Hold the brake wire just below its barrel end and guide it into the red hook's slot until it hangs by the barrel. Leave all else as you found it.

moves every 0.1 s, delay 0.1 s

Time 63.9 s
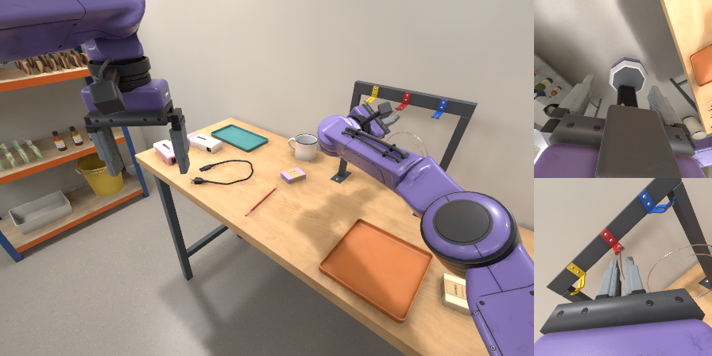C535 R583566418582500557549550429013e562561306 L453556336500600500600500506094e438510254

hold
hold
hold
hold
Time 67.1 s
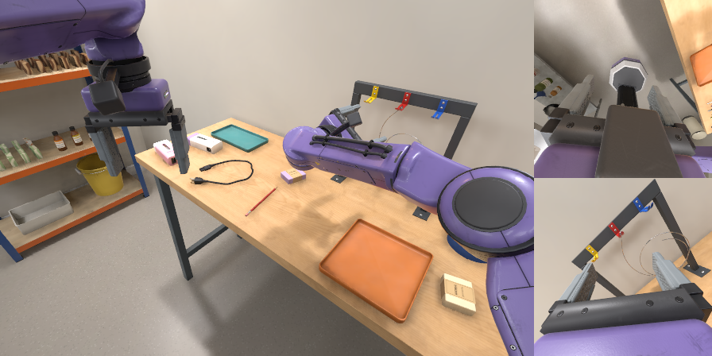C535 R563566404582500558550550429094e561549302 L453556336500600500600500506094e438510254

done
